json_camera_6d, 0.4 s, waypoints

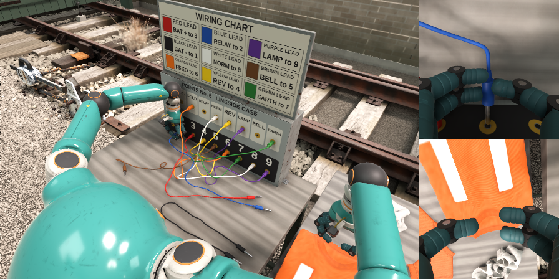R 327 269 751, -1 79 61, -66 -46 59, 21, tips 0 -20 129, 12 18 131, -12 19 130. L -162 -13 1325, -5 80 59, -77 -41 49, 4, tips 0 11 129, 12 -9 130, -12 -12 131. Base. Camera 1705, 1 -79 -62
{"right": {"position": [0.327, 0.269, 0.751], "rotation": [-0.748, 0.398, -0.531, -0.664, -0.463, 0.587], "gripper": 0.021, "thumb": [0.000, -0.020, 0.129], "index": [0.012, 0.018, 0.131], "middle": [-0.012, 0.019, 0.130]}, "left": {"position": [-0.162, -0.013, 1.325], "rotation": [-0.639, 0.433, -0.636, -0.768, -0.408, 0.493], "gripper": 0.004, "thumb": [0.000, 0.011, 0.129], "index": [0.012, -0.009, 0.130], "middle": [-0.012, -0.012, 0.131]}, "base": [0.000, 0.000, 0.000]}

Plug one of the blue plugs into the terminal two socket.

{"right": {"position": [0.327, 0.268, 0.751], "rotation": [-0.744, 0.402, -0.533, -0.668, -0.466, 0.580], "gripper": 0.021, "thumb": [0.000, -0.020, 0.130], "index": [0.012, 0.019, 0.131], "middle": [-0.012, 0.019, 0.131]}, "left": {"position": [-0.147, -0.024, 1.341], "rotation": [-0.646, 0.494, -0.581, -0.763, -0.410, 0.500], "gripper": 0.000, "thumb": [0.000, -0.011, 0.111], "index": [0.012, 0.012, 0.116], "middle": [-0.012, 0.012, 0.116]}, "base": [0.000, 0.000, 0.001]}
